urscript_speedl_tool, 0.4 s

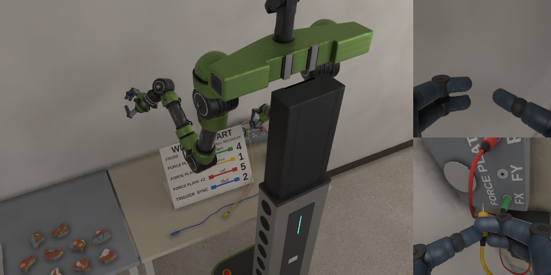R 199 1361 1726, -57 77 29, 11 42 -90, 0, tips 0 -8 130, 12 1 128, -12 11 132. L -399 1055 1505, -77 35 53, -22 63 -74, 22, tips 0 20 129, 12 -19 131, -12 -19 130. Base. Camera 1487, -2 65 76, 100 3 0

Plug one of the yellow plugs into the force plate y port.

speedl(in_tool([0.038, 0.013, 0.007, -0.38, -0.36, 0.42]), a=5) # right
rq_move(255) # right
set_thumb([0.000, 0.001, 0.000]) # right
set_index([0.000, -0.001, -0.001]) # right
set_middle([0.000, -0.001, 0.000]) # right
speedl(in_tool([0.000, 0.000, 0.000, 0.00, 0.00, 0.00]), a=5) # left
rq_move(210) # left
set_thumb([0.000, 0.000, 0.000]) # left
set_index([0.000, 0.000, 0.000]) # left
set_middle([0.000, 0.000, 0.000]) # left
set_base([0.000, 0.000, 0.000])
